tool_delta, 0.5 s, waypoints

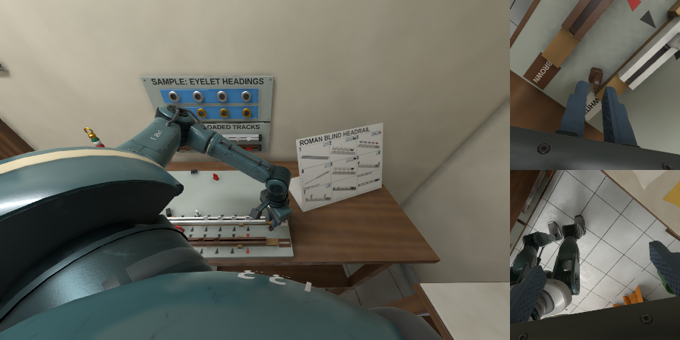R 405 123 -112, 0 100 0, 77 0 -64, 110. L 63 541 317, 0 100 0, -49 0 87, 17. Base. Head 40 43. Camera 614, 0 68 73, 100 0 0

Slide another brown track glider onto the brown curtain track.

R500500499501500500500 L501500519500501501500 B500500500 E500500
